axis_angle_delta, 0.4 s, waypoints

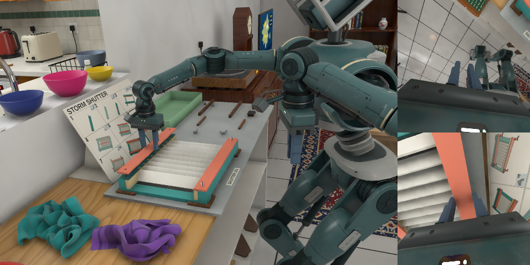R 618 -139 95, 0 0 -100, 91 -42 0, 39. L 255 330 253, 0 0 -100, -8 -100 0, 18. Base. Camera 510 1009 616, -6 -92 -39, -99 9 -5

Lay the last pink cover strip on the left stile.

right position: 0.0 0.0 -2.0; rotation: 0.75 -0.38 -0.54 0.1; gripper: 2.9
base: 0.0 0.0 0.0
